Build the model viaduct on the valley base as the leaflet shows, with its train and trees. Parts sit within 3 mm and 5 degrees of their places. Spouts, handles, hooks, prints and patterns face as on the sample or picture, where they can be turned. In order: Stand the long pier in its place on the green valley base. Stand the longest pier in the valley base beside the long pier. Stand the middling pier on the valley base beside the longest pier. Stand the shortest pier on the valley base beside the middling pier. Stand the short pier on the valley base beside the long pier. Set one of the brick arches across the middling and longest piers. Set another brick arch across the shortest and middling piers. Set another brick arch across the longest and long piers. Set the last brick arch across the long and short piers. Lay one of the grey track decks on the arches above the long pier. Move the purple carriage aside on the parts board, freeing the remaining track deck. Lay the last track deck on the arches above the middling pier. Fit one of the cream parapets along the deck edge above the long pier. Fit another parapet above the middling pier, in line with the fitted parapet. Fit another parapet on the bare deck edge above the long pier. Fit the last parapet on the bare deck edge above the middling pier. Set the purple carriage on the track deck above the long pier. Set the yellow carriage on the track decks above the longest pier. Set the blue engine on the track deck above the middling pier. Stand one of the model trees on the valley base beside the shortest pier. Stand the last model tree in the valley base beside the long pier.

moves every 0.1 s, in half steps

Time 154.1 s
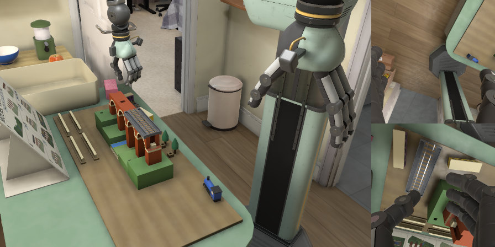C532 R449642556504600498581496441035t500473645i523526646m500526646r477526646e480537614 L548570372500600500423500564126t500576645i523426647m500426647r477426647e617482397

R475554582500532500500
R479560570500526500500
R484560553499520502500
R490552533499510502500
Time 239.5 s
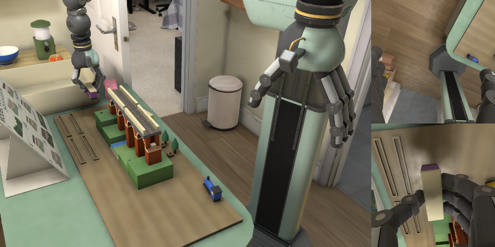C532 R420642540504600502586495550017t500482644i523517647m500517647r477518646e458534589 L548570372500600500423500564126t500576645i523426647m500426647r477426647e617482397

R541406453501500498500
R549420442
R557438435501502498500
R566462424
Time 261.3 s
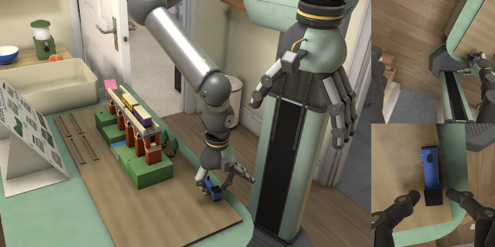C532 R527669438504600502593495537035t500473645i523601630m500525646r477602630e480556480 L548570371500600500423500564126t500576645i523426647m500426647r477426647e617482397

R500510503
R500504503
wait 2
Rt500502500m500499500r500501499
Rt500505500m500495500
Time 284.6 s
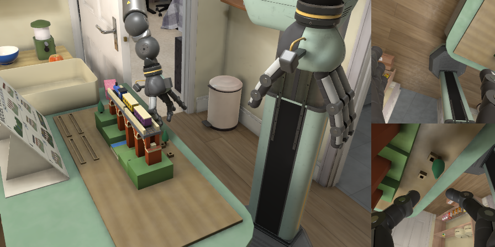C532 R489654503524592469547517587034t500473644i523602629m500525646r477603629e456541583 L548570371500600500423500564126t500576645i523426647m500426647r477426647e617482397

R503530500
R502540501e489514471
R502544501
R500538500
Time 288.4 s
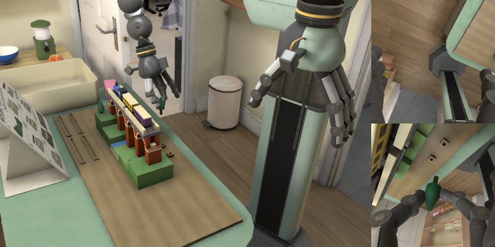C532 R485633498528592472534518592016t500482644i523581644m500515646r477581644e457536586 L548570371500600500423500564126t500576645i523426647m500426647r477426647e617482397

R479428471500462500500
R481444473500462500500e476480452
R481454473500462500500
R481464473500460500500
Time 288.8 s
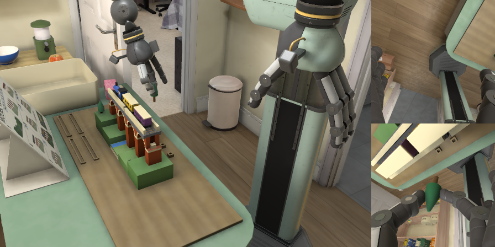C532 R480620492535592481506518598016t500482644i523579645m500515646r477580644e452532578 L548570371500600500423500564126t500576645i523426647m500426647r477426647e617482397

R482472471500460500500
R483478472500462500500
R481484473497462500500
R481490473497462500500
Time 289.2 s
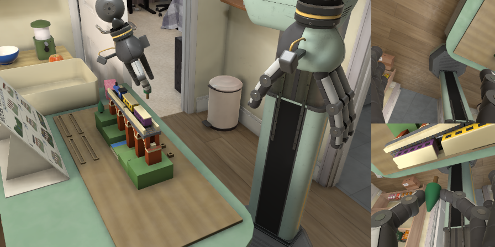C532 R475615486539591491477519596016t500482644i523579645m500515646r477580644e448530565 L548570371500600500423500564126t500576645i523426647m500426647r477426647e617482397

R482496474500464500500e486480429
R482498474500462500500e490472424
R482498474499462502500e497470422
R483500472499462502500e498462423
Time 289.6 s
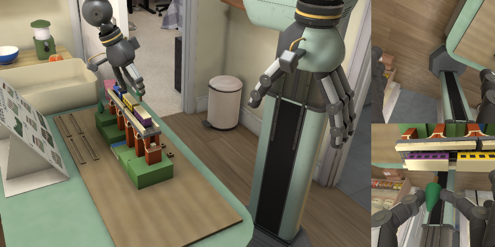C532 R471615481540591502451519585016t500482644i523579645m500515646r477580644e446525550 L548570371500600500423500564126t500576645i523426647m500426647r477426647e617482397

R482502474499464502500e503468424
R482508474500462500500
R482516474500462500500
R482530474499464502500
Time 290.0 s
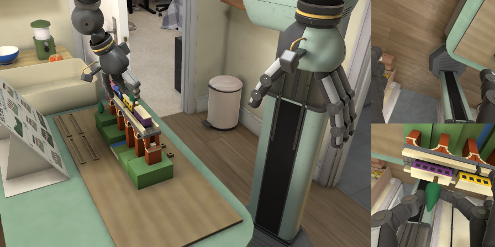C532 R466617475538591513429520568016t500482644i523579645m500515646r477580644e447520534 L548570371500600500423500564126t500576645i523426647m500426647r477426647e617482397

R482542474497464500500
R484560478498468499500
R484582478500476500500
R488594483500486500500
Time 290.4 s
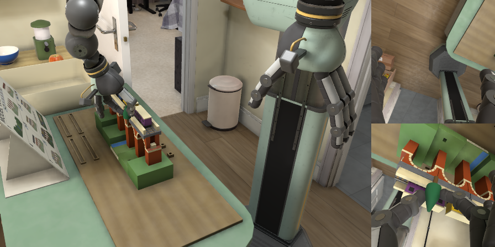C532 R462631469535591521416521549016t500482644i523579645m500515646r477580644e451526518 L548570371500600500423500564126t500576645i523426647m500426647r477426647e617482397

R493594492499494502500
R497590500
R499576502499500502500
R505562504
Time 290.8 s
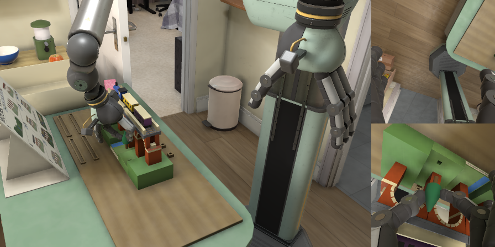C532 R461650468535591523414521547016t500482644i523579645m500515646r477580644e453537510 L548570371500600500423500564126t500576645i523426647m500426647r477426647e617482397

R509544504
R511530509
R510518507
R506508505
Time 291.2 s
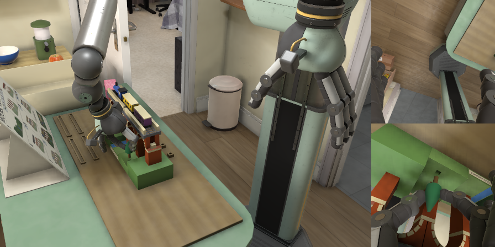C532 R462658469534591522414521547016t500482644i523579645m500515646r477580644e454542509 L548570371500600500423500564126t500576645i523426647m500426647r477426647e617482397

R503502502
hold
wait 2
R502502504499500502500
R500506503498500503500
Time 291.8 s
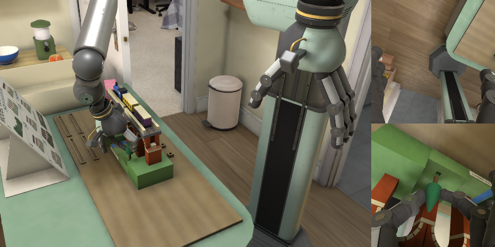C532 R463659469534592522414521547016t500482644i523579645m500515646r477580644e454543510 L548570371500600500423500564126t500576645i523426647m500426647r477426647e617482397

R500508503496500502500
R500506503
R502506504
R503508502
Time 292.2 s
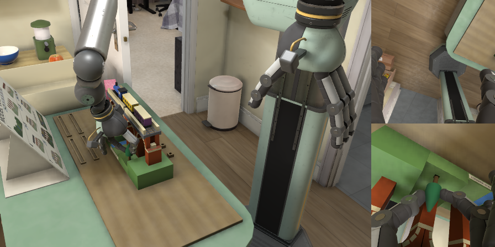C532 R462660469533592520414521546016t500482644i523579645m500515646r477580644e454544510 L548570371500600500423500564126t500576645i523426647m500426647r477426647e617482397

hold
hold
hold
R500506500501498498500
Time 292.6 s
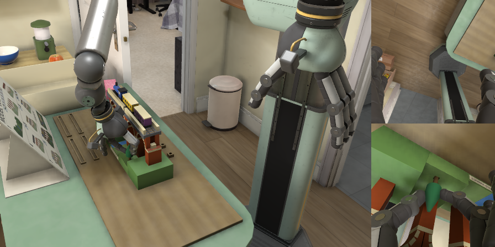C532 R463661469533592520414521546016t500482644i523579645m500515646r477580644e454544510 L548570371500600500423500564126t500576645i523426647m500426647r477426647e617482397

R500514500504498498500
R502516501
R503516502
R502512504
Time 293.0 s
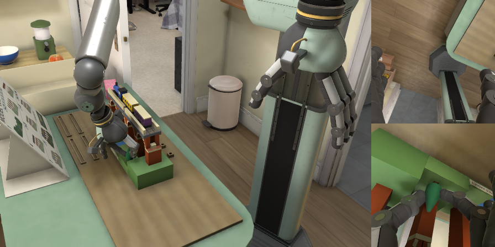C532 R462664469534591522414521546016t500482644i523579645m500515646r477580644e456546507 L548570371500600500423500564126t500576645i523426647m500426647r477426647e617482397

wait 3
Rt500513495i500499500m500479491r500499500
Rt500505499m500493498
Rt500499500i500501500m500500501r500501500
Ri500501500m500501500r500501500
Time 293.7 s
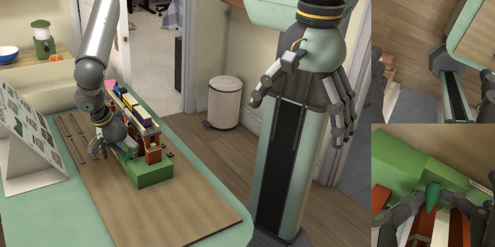C532 R462664469534591522414521546019t500480645i523579645m500517647r477580644e456547507 L548570371500600500423500564126t500576645i523426647m500426647r477426647e617482397

Rt500499500
Rm500501500
Rt500498500m500502500
Rt500497500m500504500
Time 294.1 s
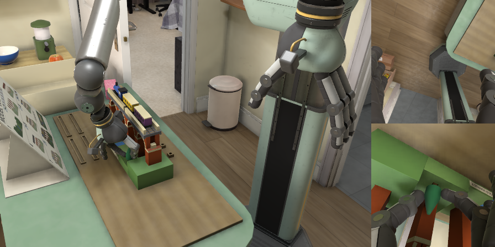C532 R462665469534591522414521546022t500479645i523580645m500519646r477580644e456547507 L548570371500600500423500564126t500576645i523426647m500426647r477426647e617482397

Rt500496499
Rm500502500
hold
R502490501m500499500
R498478499t500497501
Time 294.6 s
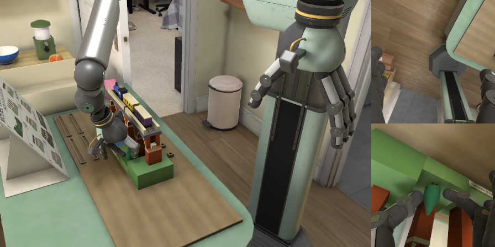C532 R462664469534591522414521546027t500477643i523580645m500521646r477580644e456547507 L548570371500600500423500564126t500576645i523426647m500426647r477426647e617482397

R489464491t500498501i500503498m500501500r500503499
R480452490t500500501i500512493r500511493
R483434492i500517489m500502500r500512493
R491420496i500516490r500516489
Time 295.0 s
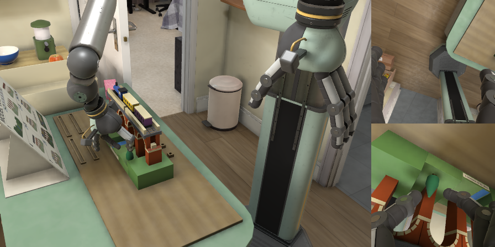C532 R459654467534592522414521546029t500475644i523589639m500522646r477589640e455540508 L548570371500600500423500564126t500576645i523426647m500426647r477426647e617482397

R483410489i500512491r500510492
R469408484i500507494r500508493
R463414479i500504496r500504497
R463424479i500503498r500503498e517456465
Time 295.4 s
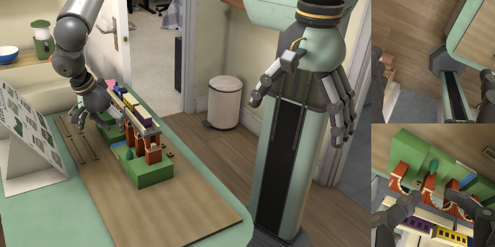C532 R453635464534592522414521546029t500476645i523601631m500522646r477597634e454529508 L548570371500600500423500564126t500576645i523426647m500426647r477426647e617482397

R469438481r500504496e522464461
R474452485r500504497e520472465
R483470492e516482472
R491482496500500500500e515490477
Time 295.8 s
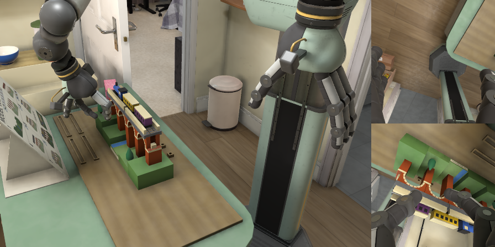C532 R446625460534592522414520546029t500476645i523603629m500522646r477601631e458521502 L548570371500600500423500564126t500576645i523426647m500426647r477426647e617482397

R497490500
hold
hold
hold
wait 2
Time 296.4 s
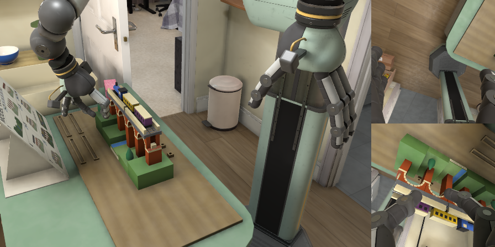C532 R446624460534591522414521546029t500476645i523603629m500522646r477602629e458520502 L548570371500600500423500564126t500576645i523426647m500426647r477426647e617482397

R504500505
hold
hold
hold
Rt500496500m500504500
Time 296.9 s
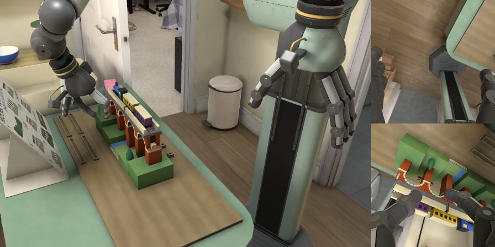C532 R446624460534591522414521546029t500476645i523603629m500522646r477602629e458520502 L548570371500600500423500564126t500576645i523426647m500426647r477426647e617482397

Rt500493500m500508500
Rt500489500m500511500
Rt500488500m500512500
Rt500488500m500512500
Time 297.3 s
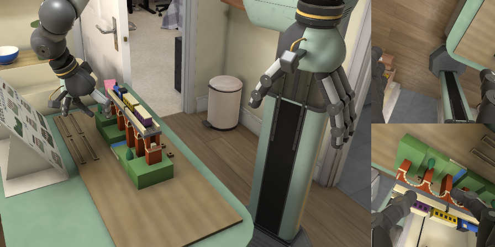C532 R446624460534591522414521546048t500467645i523603629m500533646r477602629e458520502 L548570371500600500423500564126t500576645i523426647m500426647r477426647e617482397

Rt500489500m500510500
hold
hold
hold
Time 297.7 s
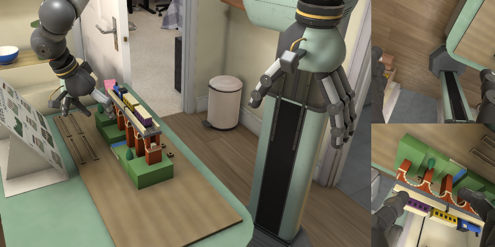C532 R446624460534591522414521546067t500457645i523603629m500542646r477602629e458520502 L548570371500600500423500564126t500576645i523426647m500426647r477426647e617482397

Rm500501500
hold
hold
hold
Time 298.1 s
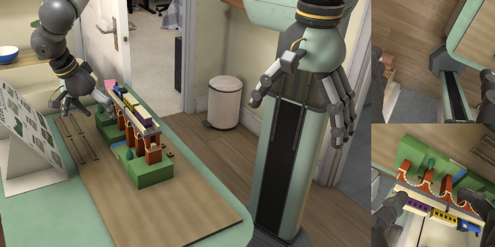C532 R446624460534591522414521546069t500456645i523603629m500543646r477602629e458520502 L548570371500600500423500564126t500576645i523426647m500426647r477426647e617482397

hold
hold
hold
hold
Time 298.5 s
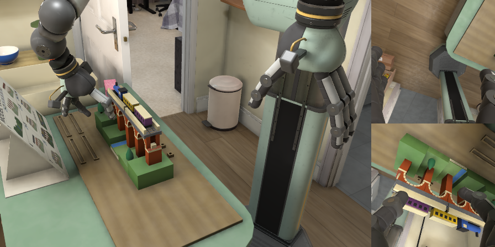C532 R446624460534591522414521546069t500456645i523603629m500543646r477602629e458520502 L548570371500600500423500564126t500576645i523426647m500426647r477426647e617482397

done
